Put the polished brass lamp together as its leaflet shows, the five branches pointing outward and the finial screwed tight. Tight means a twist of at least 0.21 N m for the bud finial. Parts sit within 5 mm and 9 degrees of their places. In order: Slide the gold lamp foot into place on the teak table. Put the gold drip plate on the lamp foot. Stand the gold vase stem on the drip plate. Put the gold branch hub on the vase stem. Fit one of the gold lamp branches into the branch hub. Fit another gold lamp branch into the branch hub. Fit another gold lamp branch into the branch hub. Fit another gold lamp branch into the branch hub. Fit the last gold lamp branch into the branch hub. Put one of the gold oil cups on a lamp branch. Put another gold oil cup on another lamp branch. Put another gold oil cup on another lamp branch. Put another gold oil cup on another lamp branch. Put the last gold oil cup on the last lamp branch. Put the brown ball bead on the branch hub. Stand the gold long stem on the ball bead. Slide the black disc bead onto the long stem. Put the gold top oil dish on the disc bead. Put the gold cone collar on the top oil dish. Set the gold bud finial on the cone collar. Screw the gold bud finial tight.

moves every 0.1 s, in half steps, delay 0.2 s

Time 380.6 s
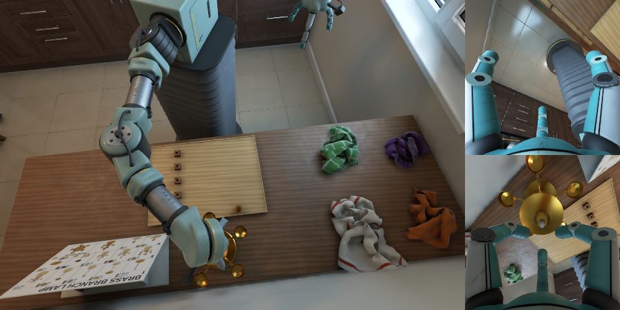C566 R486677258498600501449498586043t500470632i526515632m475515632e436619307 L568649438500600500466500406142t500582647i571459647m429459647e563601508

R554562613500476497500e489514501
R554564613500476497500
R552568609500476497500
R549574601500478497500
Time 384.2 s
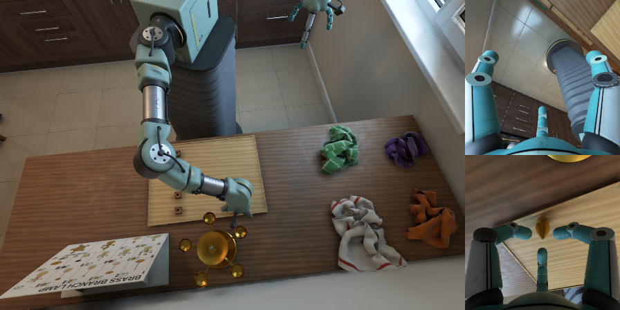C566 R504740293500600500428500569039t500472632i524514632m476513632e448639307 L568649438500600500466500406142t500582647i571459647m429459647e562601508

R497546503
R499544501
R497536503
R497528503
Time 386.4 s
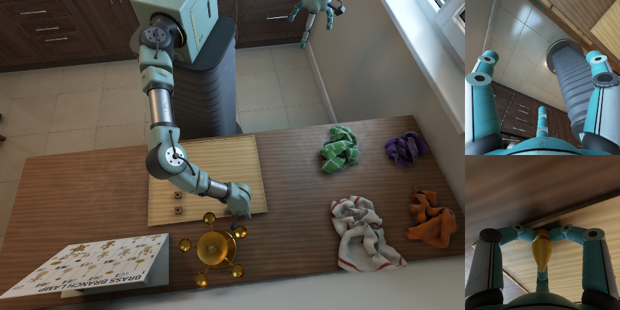C566 R504752293500600500428500569022t500480632i517509632m484509632e453646308 L568649438500600500466500406142t500582647i571459647m429459647e562601508

R500482503
R500468503
R499450504
R497438503
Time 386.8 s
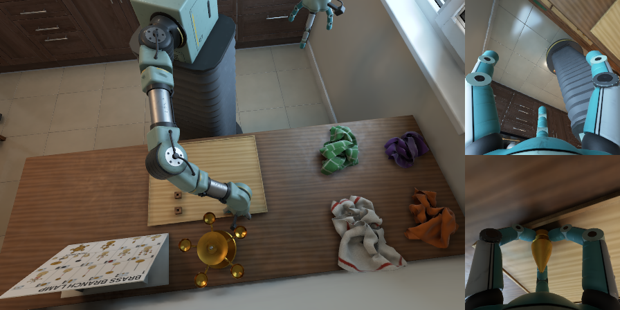C566 R504751293500600500428500569022t500480632i517509632m484509632e452645308 L568649438500600500466500406142t500582647i571459647m429459647e562601508

R497422503
R497406500500498500500
R494386495500492500500
R487372488500484500500
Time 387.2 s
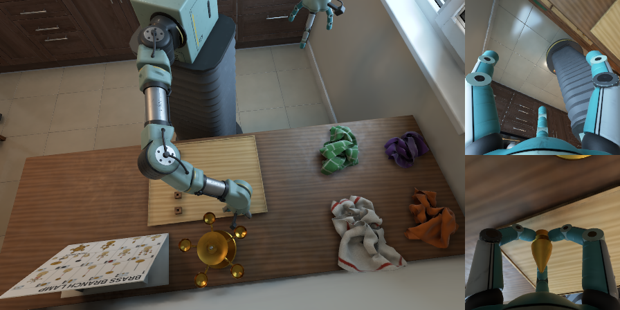C566 R504740293500600500428500569022t500480632i516509632m484509632e447639307 L568649438500600500466500406142t500582647i571459647m429459647e562601508

R479364478500472500500e452446494
R472362469500462500500
R467362462501454501500
R465362458501452501500
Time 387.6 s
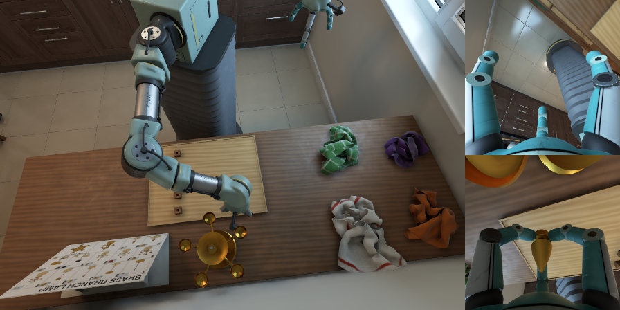C566 R501719289501600499419501559022t500480632i516509632m484509632e438631306 L568649438500600500466500406142t500582647i571459647m429459647e563601508

R465362458501450501500
R465362458500450500500
R465364458499450501500
R464366456499450501500
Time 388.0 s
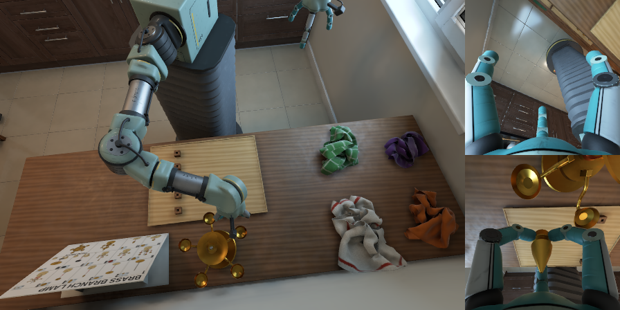C566 R496698282501600500406500535022t500480632i516509632m484509632e430626306 L568649438500600500466500406142t500582647i571459647m429459647e563601508

R462380449499450501500
R459398441500450500500
R455428430500452500500
R452456422499454501500i494496497
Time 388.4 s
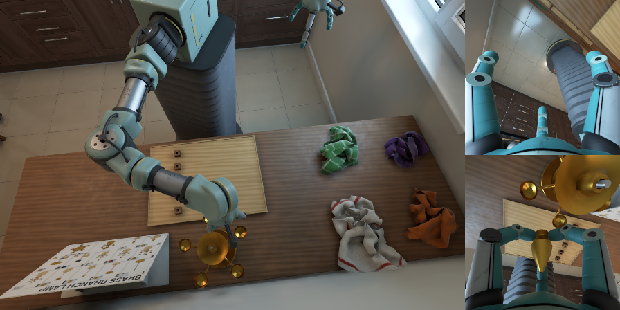C566 R490679273501600500400501508022t500480632i516509632m484509632e427622307 L568649438500600500466500406142t500582647i571459647m429459647e563601508

R455482422499460501500
R460496428499466501500
R468502446499474501500
R477502463499482501500
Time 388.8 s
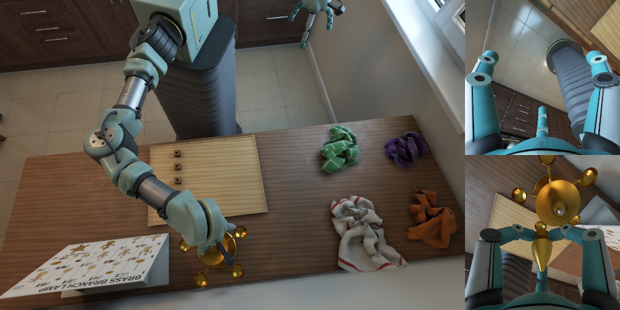C566 R483674260501600500401501485022t500480632i517509633m484509632e429620307 L568649438500600500466500406142t500582647i571459647m429459647e563601508

R485500481
hold
hold
hold
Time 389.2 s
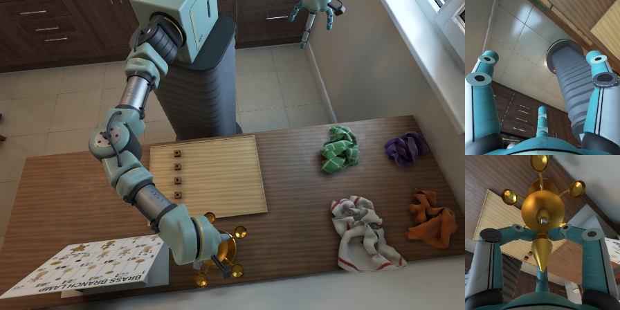C566 R480675255500600500403500478022t500480632i517509633m484509632e432620307 L568649438500600500466500406142t500582647i571459647m429459647e563601508

hold
Ri493496496
hold
hold
hold
R497494506
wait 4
R506498497499500499500
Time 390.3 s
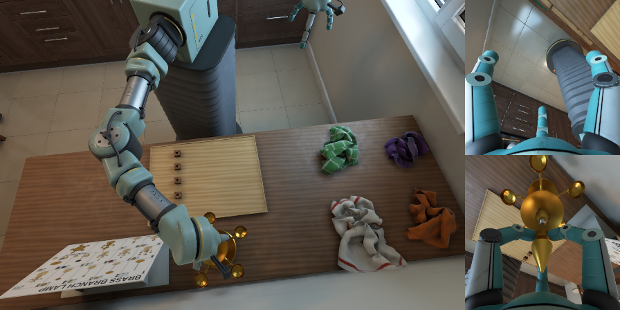C566 R480675255500600500403500478022t500480632i517509633m484509632e431620307 L568649438500600500466500406142t500582647i571459647m429459647e563601508

R512502489
R514508488497500500500
R510512492
R503514497
R500512500499500499500
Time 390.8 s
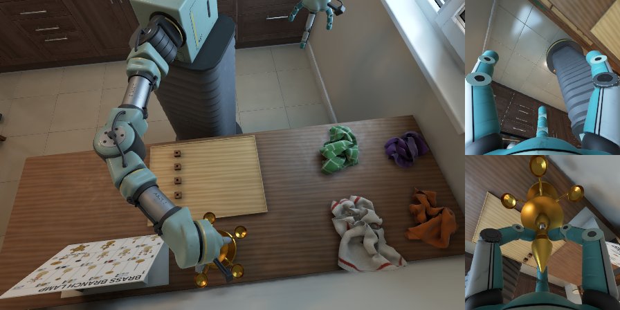C566 R482677253500600499403500478022t500480632i517509633m484509632e435620307 L568649438500600500466500406142t500582647i571459647m429459647e563601508

R497510503
R496508504
R497506506
R499506504
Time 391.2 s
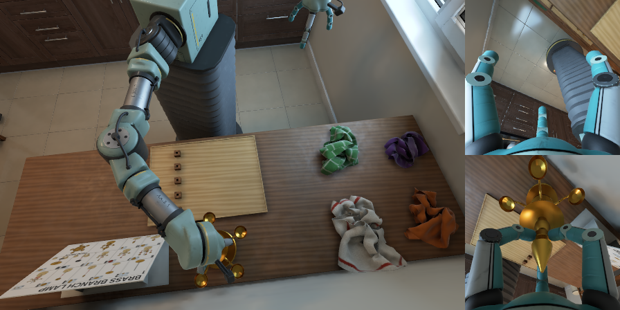C566 R482680252500600499403500478022t500480632i517509633m484509632e435621307 L568649438500600500466500406142t500582647i571459647m429459647e563601508

R499506504
R499504504
hold
hold
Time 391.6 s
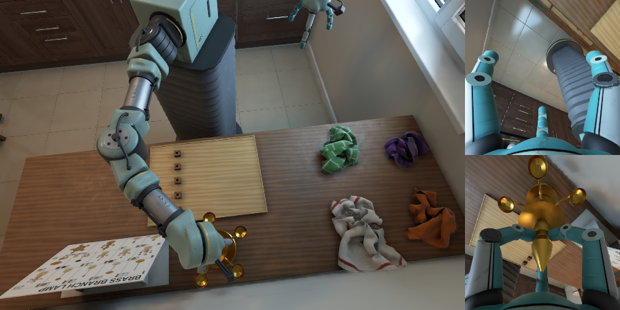C566 R483681252500600499403500478022t500480632i517509633m484509632e435621306 L568649438500600500466500406142t500582647i571459647m429459647e563601508

hold
R497498506500522500500
R497498506500546500500
R497496506500582500500t500504498i492496495m506495496
R497496506500610500500
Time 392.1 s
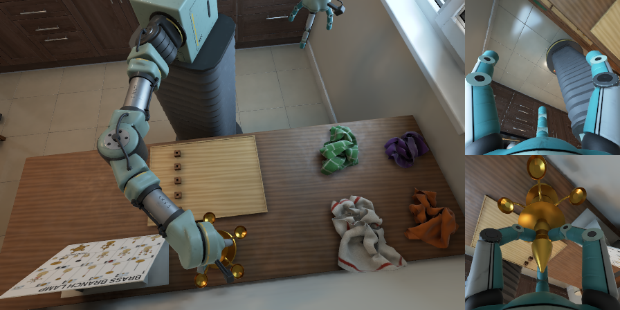C566 R482681252500600499401500487022t500480632i517508633m485509632e435622306 L568649438500600500466500406142t500582647i571459647m429459647e563601508

R497496506500630500500
R499496507500638500500
R500496506500640500500
R500496506500640500500
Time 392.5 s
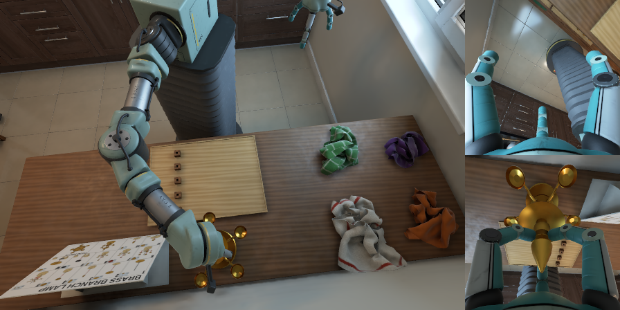C566 R483682253499600499413500549022t500480632i517508632m485508632e435622306 L568649438500600500466500406142t500582647i571459647m429459647e563601508

R500496506500640500500
R500496506500642500500
R499496504500642500500
R499496504500642500500e517500499
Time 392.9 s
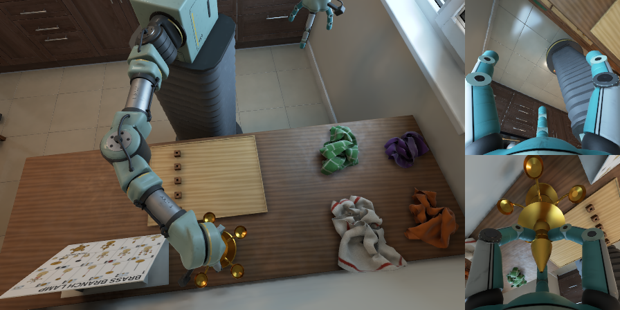C566 R483682253499600500473500596022t500479632i517508632m484508632e436623306 L568649438500600500466500406142t500582647i571459647m429459647e563601508

R499496504500640500500
R499496504500640500500
R499496504500640500500
R499496504500642500500
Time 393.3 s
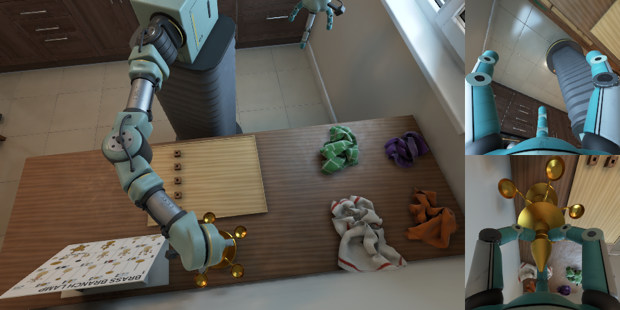C566 R483682253499600501549500587022t500479632i516508632m484508632e437623306 L568649438500600500466500406142t500582647i571459647m429459647e562601508

R499496504500642500500
R497496503500642500500
R497496503501640499500
R497496503501640499500
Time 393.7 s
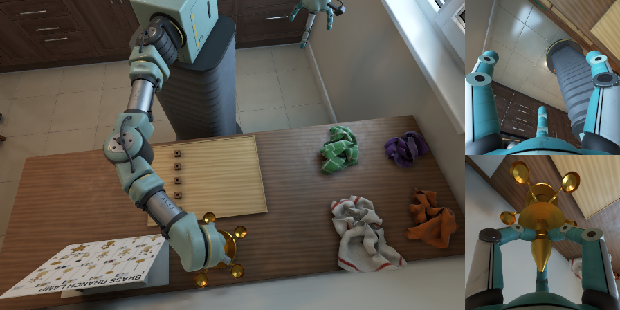C566 R483682252500600501596500527022t500479632i516508632m484508632e437624306 L568649438500600500466500406142t500582647i571459647m429459647e562601508

R496496504500640500500
R496496504500642500500e504500501
R496496504500642500500
R496496504500636500500
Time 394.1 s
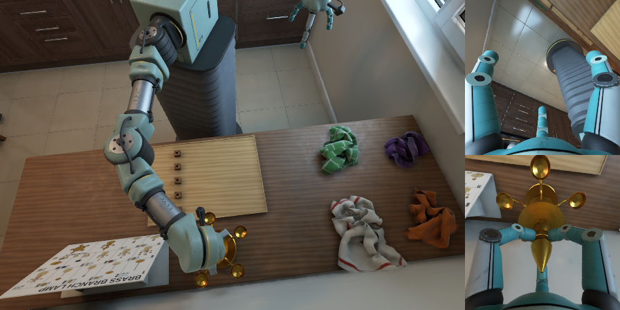C566 R483682252501600501587500451022t500480632i516509632m484508632e437625306 L568649438500600500466500406142t500582647i571459647m429459647e562601508

R497496506501604499500
R497496506500566500500
R497496506500538500500
R497496506499524499500
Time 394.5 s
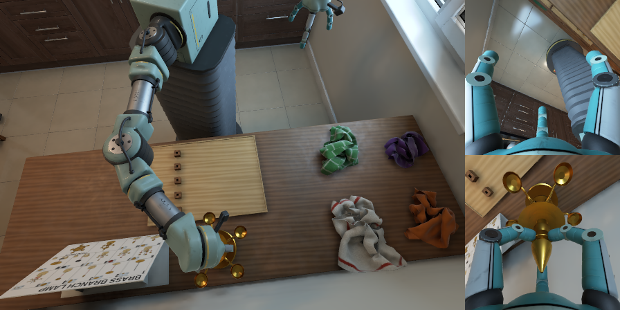C566 R483682252501600501542500409022t500480632i516509632m484508632e436626306 L568649438500600500466500406142t500582647i571459647m429459647e562601508

R499496507499520499500
R502496507499516499500e510514498 Le501500493
R500496506500518500500e514528496
R497496506500514500500
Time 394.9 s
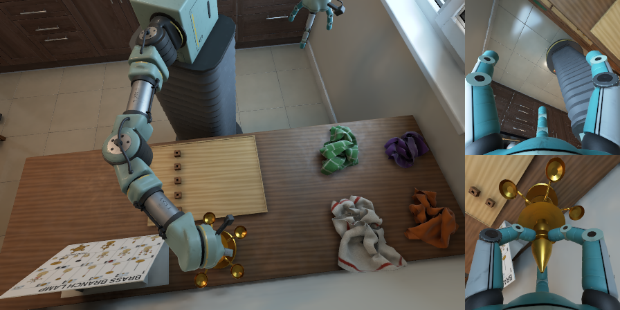C566 R483682252502600500530499404022t500480632i516509632m484509632e436626306 L568649438500600500466500406142t500582647i571459647m429459647e562601508

hold
R497496506500504500500
hold
hold
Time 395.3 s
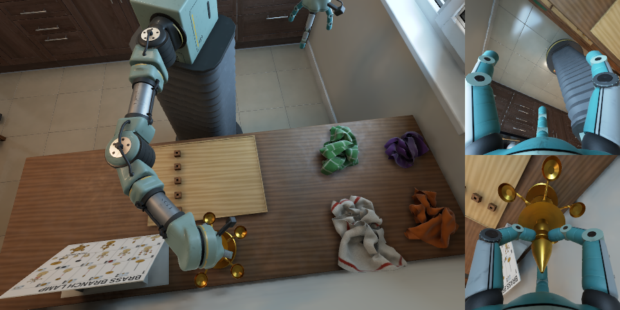C566 R483682252501600500523500403022t500480632i516509632m484509632e436629306 L568649438500600500466500406142t500582647i571459647m429459647e562601508

Ri494496496m506495496
Rt500502499i497498498m503498498
Rt500499500i499500500m500500501
Rt500498500i501501500m499501500
Rt500497500i502501500m498501500
R499498504t500496500i503501500m497501500
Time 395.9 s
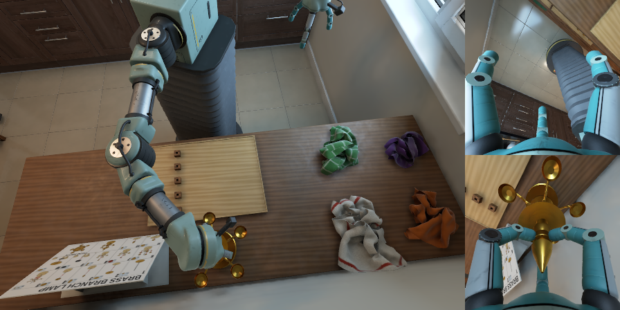C566 R483682252501600500523500403024t500479632i517510633m483510633e436629306 L568649438500600500466500406142t500582647i571459647m429459647e562601508

R499498504t500498500m497501500
hold
Ri502501500m498501500
Rm499501500
Ri501501500
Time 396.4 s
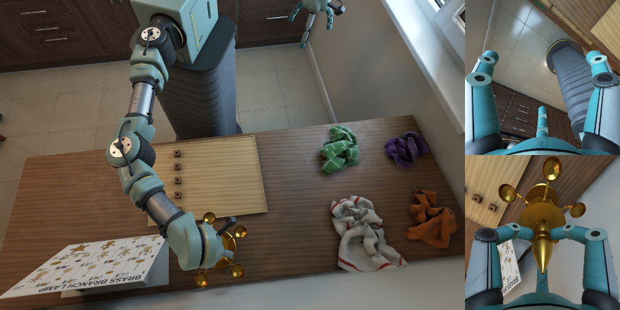C566 R483682252501600500523500403032t500476632i521511633m479511633e436629306 L568649438500600500466500406142t500582647i571459647m429459647e562601508

R499496504500486500500
R499496504500464500500
R499496504500428500500
R499496504500396500500
R499496504500372500500
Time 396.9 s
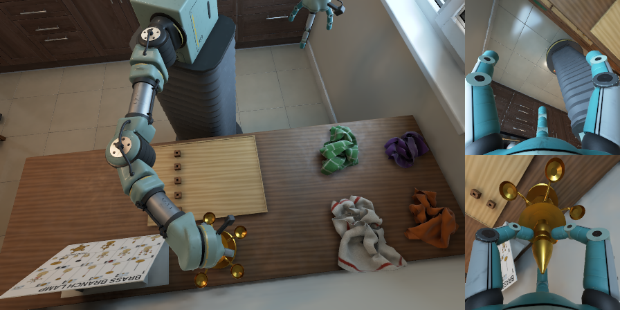C566 R483682252501600500539500408032t500476632i521512633m479512633e436629306 L568649438500600500466500406142t500582647i571459647m429459647e562601508

R500496506500360500500
R500496506500354500500
R500496506500352500500
R500496506500352500500
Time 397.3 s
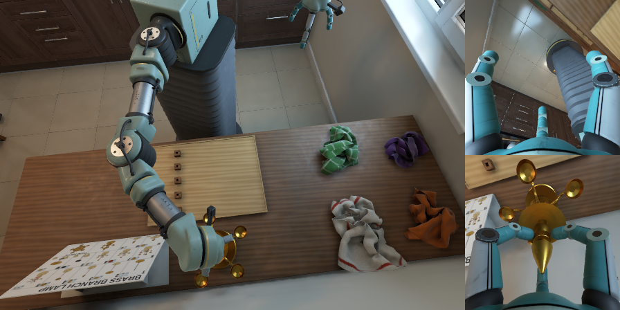C566 R483682252501600501591500458032t500476632i521512633m479512633e437628306 L568649438500600500466500406142t500582647i571459647m429459647e562601508

R499496504500354500500
R497496506500354500500
R497496506500354500500
R497496506500352500500
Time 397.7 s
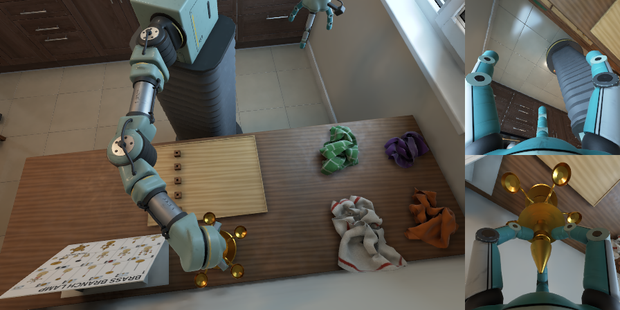C566 R483682253500600502593500537032t500476632i521512633m479512633e438627306 L568649438500600500466500406142t500582647i571459647m429459647e562601508

R497496506500352500500
R497496506500352500500
R497496506499354499500
R496496504500354500500
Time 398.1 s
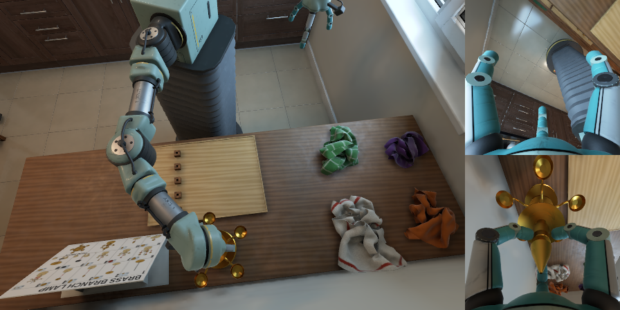C566 R483682253499600501536500593032t500476632i521512633m479512633e437627306 L568649438500600500466500406142t500582647i571459647m429459647e562601508

R494496503500354500500
R494496503500352500500
R496496504500352500500
R497496503500352500500
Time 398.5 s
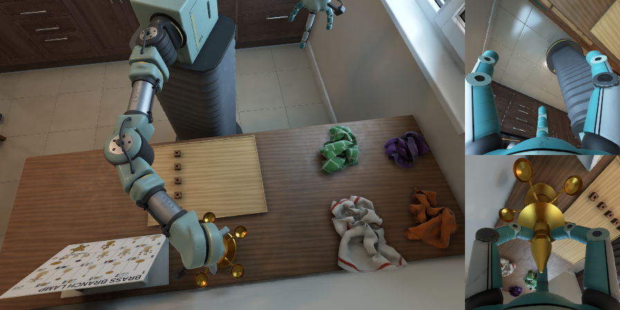C566 R483682253498600500456500590032t500476632i521512633m479512633e436626306 L568649438500600500466500406142t500582647i571459647m429459647e562601508

R497496503500354500500
R496496502500354500500
R496496502500354500500
R499496501500352500500
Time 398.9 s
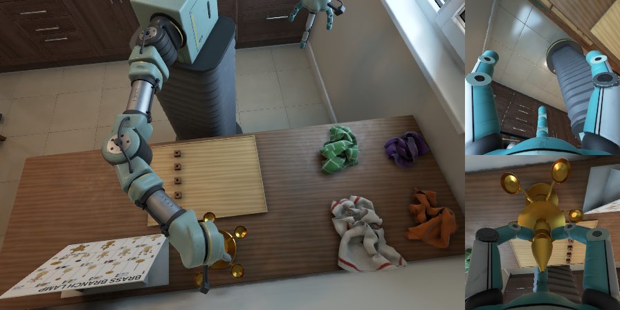C566 R482682253499600499404499530032t500476632i521512633m479512633e435626306 L568649438500600500466500406142t500582647i571459647m429459647e562601508

R500496503500352500500
R499496501500352500500
R499496501500354500500
R500496503500354500500
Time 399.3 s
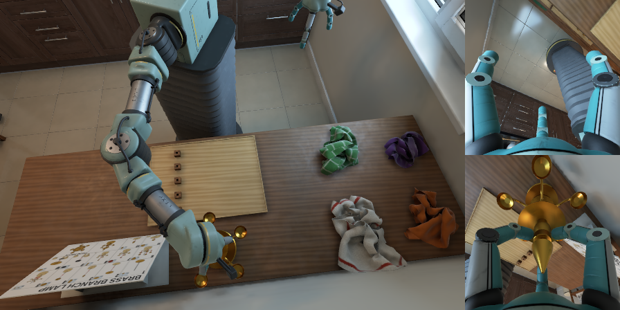C566 R483682252500600499413499450032t500476632i521512633m479512633e435625306 L568649438500600500466500406142t500582647i571459647m429459647e562601508

R500496503500354500500
R500496503500376500500
R499496504500412500500
R499496504501444499500
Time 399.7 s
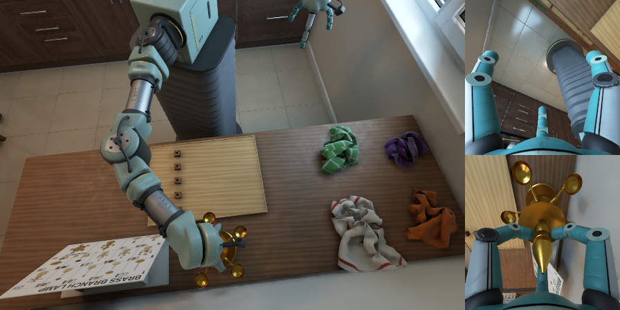C566 R483682252501600499475499403032t500476632i521512633m479512633e435625306 L568649438500600500466500406142t500582647i571459647m429459647e562601508

R499496504501462499500e513488501
R499496504500468500500e516476501
R499494504499476499500e514468499
R497494503
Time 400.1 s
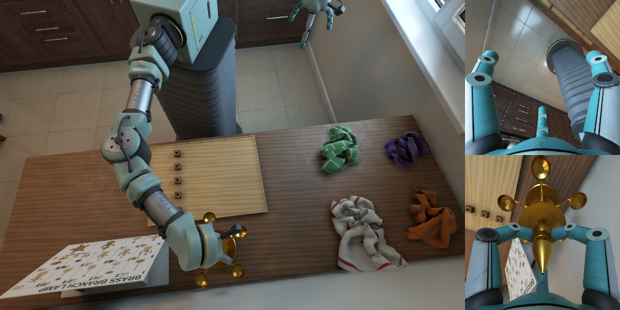C566 R483682252502600500503500400032t500476632i521512633m479512633e436623306 L568649438500600500466500406142t500582647i571459647m429459647e562601508

R497494503499494499500
R496496504500498500500
hold
hold
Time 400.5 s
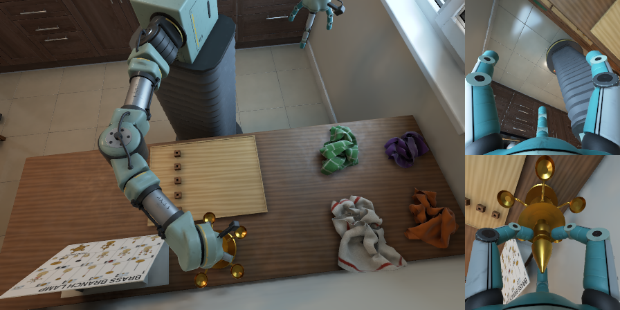C566 R483682252502600500509500400032t500476632i521512633m479512633e436620307 L568649438500600500466500406142t500582647i571459647m429459647e562601508

R499496504t500503500i497498500m503499500
Rt500505500i495498500m504498500
Ri495498500m504498500
Rt500504501i495497500m504497500
Rt500498500i498498500m501500500
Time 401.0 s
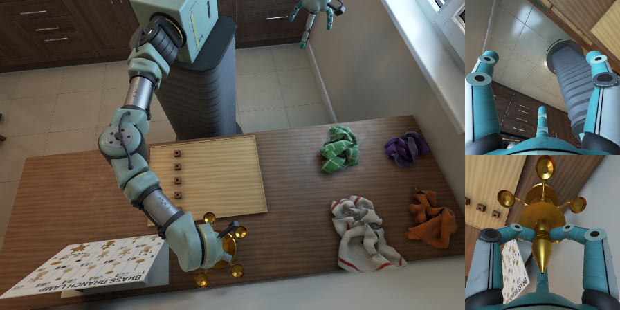C566 R483682252502600500509500400025t500480632i517510633m482511633e436620307 L568649438500600500466500406142t500582647i571459647m429459647e562601508

Rt500500499i497498498m503498498
Rt500503497i494497495m506497496
Rt500503498i495497496m505497496
R497494506500502500500
R497494506500520500500
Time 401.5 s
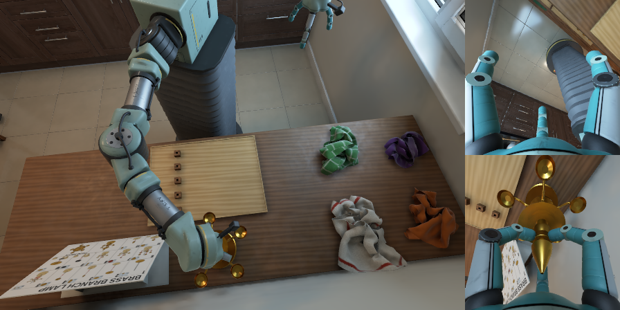C566 R483682252502600500509500400023t500480632i516509632m483510632e436620307 L568649438500600500466500406142t500582647i571459647m429459647e562601508

R497494506500542500500m504498498
R497494506500578500500
R497494506500606500500
R497496506500626500500
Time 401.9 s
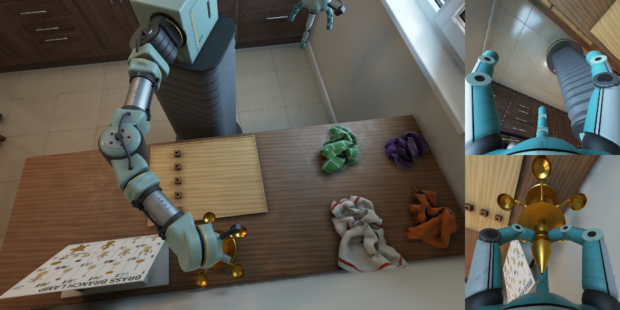C566 R483682252502600500490500400023t500480632i516509632m483510632e436621307 L568649438500600500466500406142t500582647i571459647m429459647e562601508

R497496506500636500500
R496494507500640500500t500503499i494498497m505496497
R496494507499640501500t500504498i493497496m506496496
R496496507500640500500
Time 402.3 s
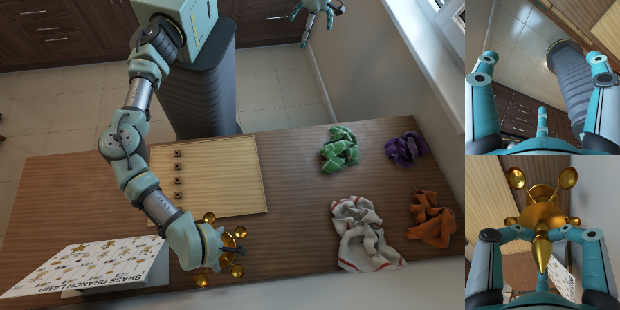C566 R483682252501600499427500432023t500480632i516509632m483510632e435622306 L568649438500600500466500406142t500582647i571459647m429459647e562601508

R497494506500640500500
R497494506500640500500
R499494507500640500500
R499494507499640501500e516494501
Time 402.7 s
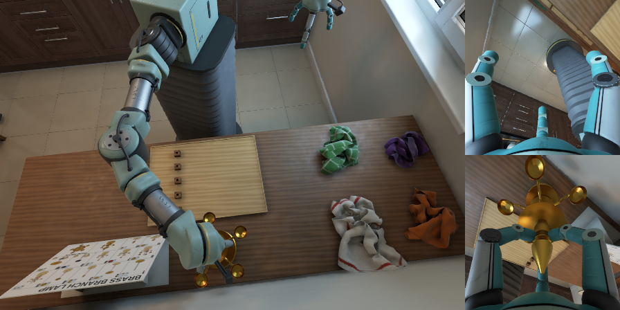C566 R483682252500600499400500503022t500480632i516509632m484510632e435622306 L568649438500600500466500406142t500582647i571459647m429459647e562601508

R499496507500640500500
R499494507500640500500
R499494507500640500500
R499494507500640500500
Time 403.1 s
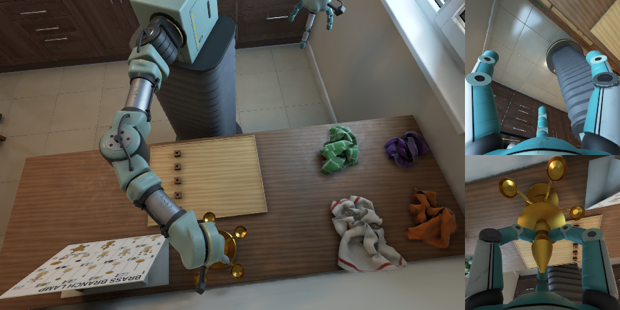C566 R483682253499600499431500572022t500480632i516509632m484510632e436622306 L568649438500600500466500406142t500582647i571459647m429459647e562601508

R500494506500640500500
R500496506500640500500
R500494506500640500500
R500494506500640500500
